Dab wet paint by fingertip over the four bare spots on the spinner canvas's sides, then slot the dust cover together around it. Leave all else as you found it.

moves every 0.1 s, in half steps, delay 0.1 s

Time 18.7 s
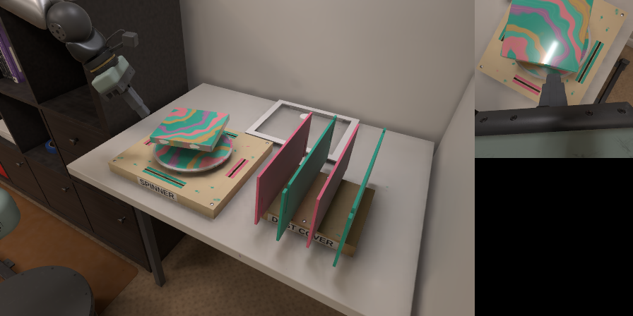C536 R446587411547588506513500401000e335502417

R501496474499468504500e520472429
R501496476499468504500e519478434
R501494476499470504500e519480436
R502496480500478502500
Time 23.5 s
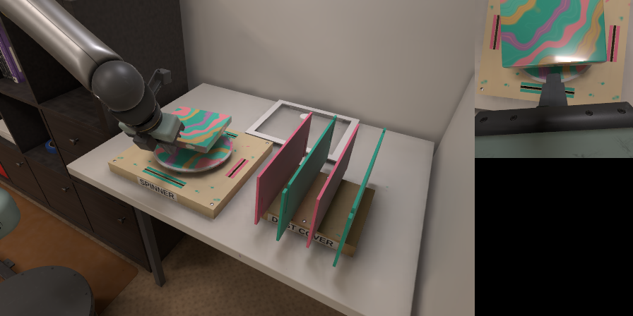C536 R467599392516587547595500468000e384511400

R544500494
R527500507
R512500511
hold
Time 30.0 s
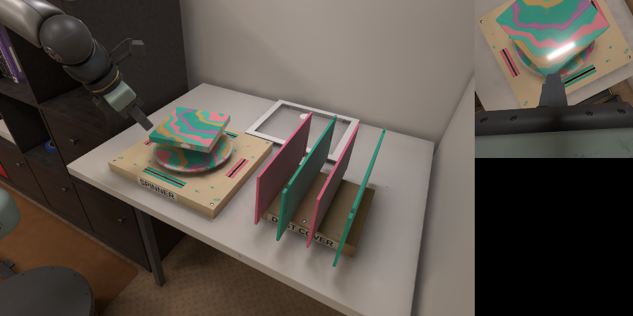C536 R452589399534589531566501425000e354497398

R520510480502466498500
R522510482502466498500
R522512480502466498500
R520512480502466498500
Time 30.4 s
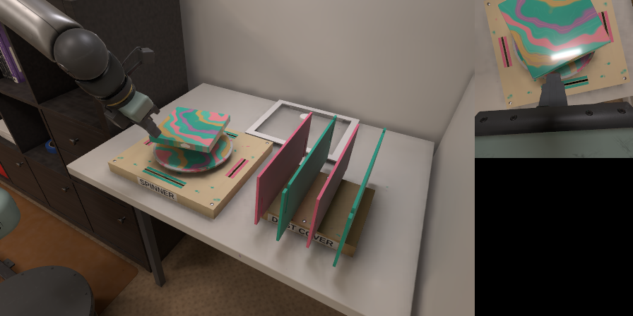C536 R457591395526588540583501444000e366502399

R520510482502468498500
R522512484503468496500
R525516487501470496500
R538524493500482498500
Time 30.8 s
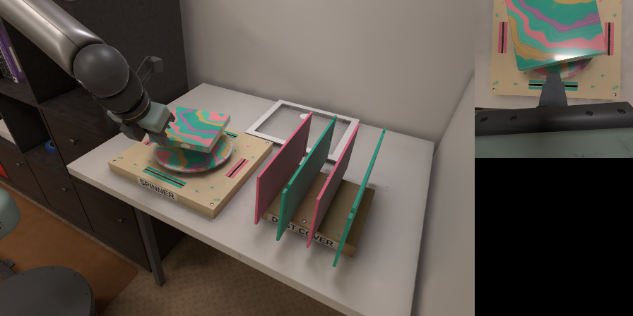C536 R462594391517587547594500467000e378507398

R549530501500494500500e558540514
R541524508
R523510517
R510502512
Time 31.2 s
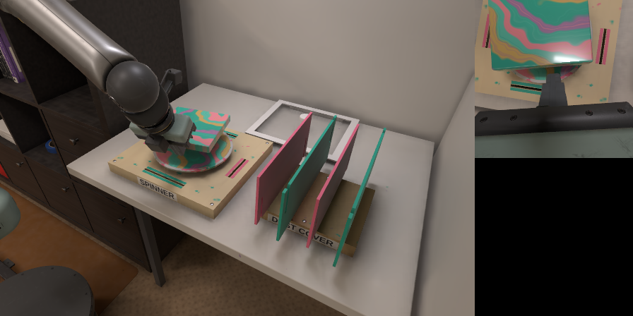C536 R470599392514587548596500472000e387513400

R505502507
R502500502
hold
R500500502
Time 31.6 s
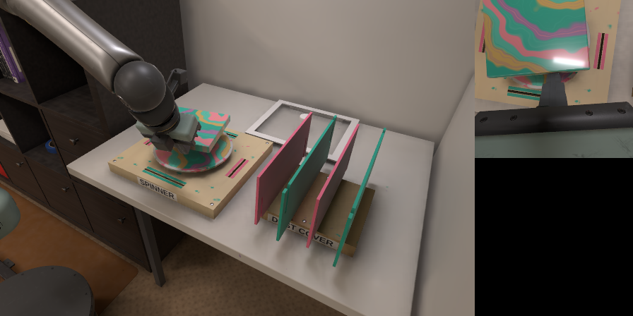C536 R471599393514587548596500472000e387513401

R500500502
R502500502
R502500502500498500500
R504500503500496500500
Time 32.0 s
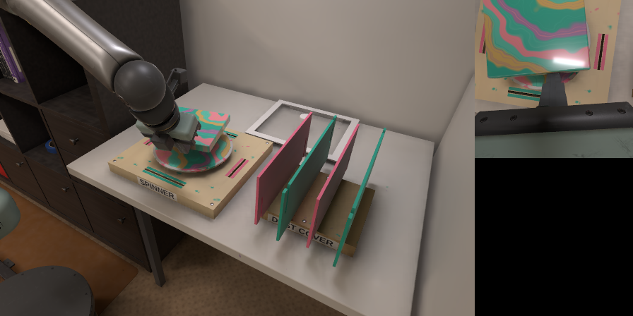C536 R471599393514587548596500472000e387514401

R506500501500494500500
R506500501500492500500
R505500503500492500500
hold
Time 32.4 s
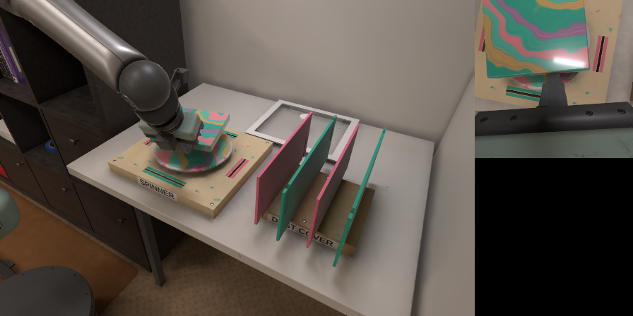C536 R472599393512587548597500477000e389515400

hold
R500500500
hold
R498498498
R491490484
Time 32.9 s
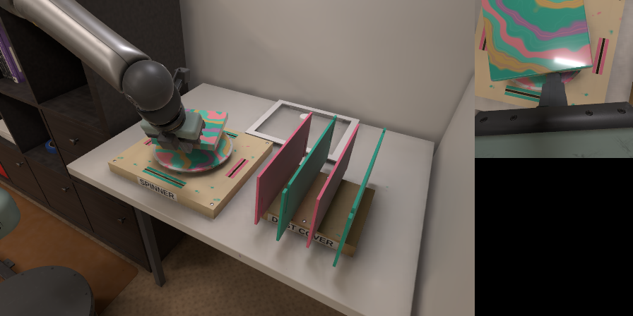C536 R472599394511587548597500478000e389515400

R483478470
R480456469
R479442482498504502513
R473442495493514503500e450470504
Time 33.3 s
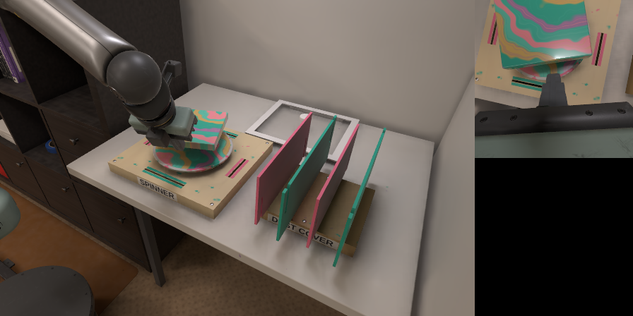C536 R468590388512587548597500476006e384510397

R466452506489524504518e436468514
R463458511487528506500e428466512
R466460509489528506506e431468507
R472468509491524504500
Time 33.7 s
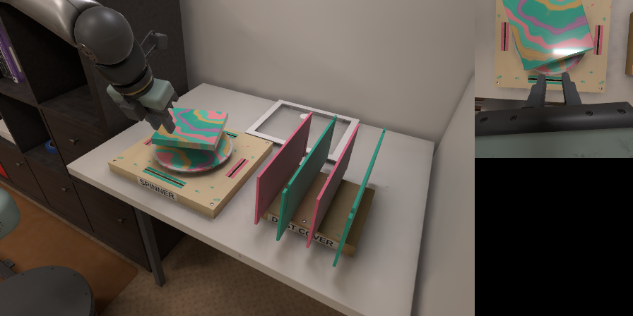C536 R461580390517591537591500458030e369503399

R478478506493516503500
R489490504495508503500
R496496501
R500500500
